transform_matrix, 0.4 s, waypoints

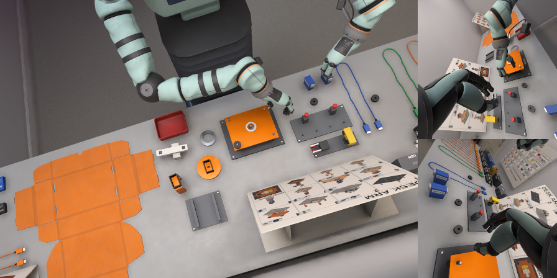R 427 145 105, 0 -1 -100, 64 77 -1, 35, tips 13 15 104, 18 63 106, 4 63 105. L 421 294 246, 1 0 -100, -55 84 -1, 17, tips 12 -25 104, 20 -54 106, 5 -54 106. Base. Camera 854 -46 1124, -36 -5 -93, 26 95 -15
right matrix: -0.765 0.644 -0.001 0.427 0.643 0.765 -0.013 0.145 -0.007 -0.011 -1.000 0.105; gripper: 0.035; thumb: 0.013 0.015 0.104; index: 0.018 0.063 0.106; middle: 0.004 0.063 0.105
left matrix: -0.836 -0.549 0.008 0.421 -0.549 0.836 -0.002 0.294 -0.006 -0.006 -1.000 0.246; gripper: 0.017; thumb: 0.012 -0.025 0.104; index: 0.020 -0.054 0.106; middle: 0.005 -0.054 0.106
base: 0.000 0.000 0.000

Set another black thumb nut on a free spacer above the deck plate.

right matrix: -0.943 0.333 -0.006 0.410 0.333 0.943 -0.002 0.188 0.005 -0.004 -1.000 0.048; gripper: 0.036; index: 0.017 0.063 0.106; middle: 0.004 0.064 0.105
left matrix: -0.836 -0.549 0.008 0.421 -0.549 0.836 -0.003 0.295 -0.005 -0.007 -1.000 0.246; thumb: 0.011 -0.024 0.104
